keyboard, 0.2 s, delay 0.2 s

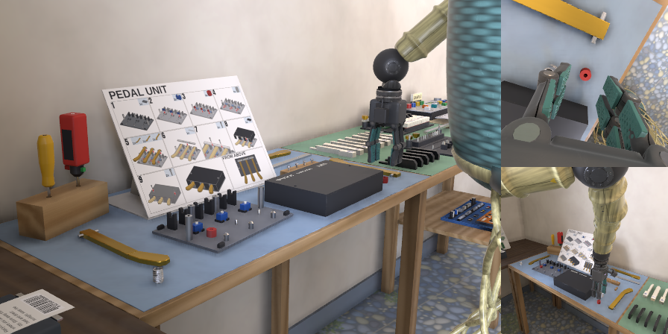R 349 362 1484, 0 100 -1, 81 0 -59, 48. Camera 432, 0 26 97, 100 0 0

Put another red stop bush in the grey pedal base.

> f2
